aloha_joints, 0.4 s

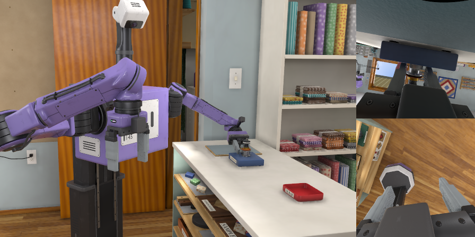R joints 94 77 113 113 40 150 157, 415 -355 232, 0 0 -100, 0 -100 0, 94. L joints 81 129 67 90 13 -89 90, 247 575 49, 66 -63 -41, 69 72 0, 38. Torso joints 718. Base. Camera 1087 -1041 506, -59 79 -17, 80 61 1
[1.417, 2.245, 1.171, 1.567, 0.231, -1.548, 1.573, 0.40, 1.637, 1.351, 1.964, 1.979, 0.700, 2.619, 2.738, 1.00, 0.718, 0.000, 0.000, 0.000]

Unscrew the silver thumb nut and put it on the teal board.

[1.419, 2.243, 1.167, 1.571, 0.228, -1.540, 1.568, 0.17, 1.637, 1.348, 1.964, 1.977, 0.699, 2.620, 2.737, 1.00, 0.718, 0.000, 0.000, 0.000]
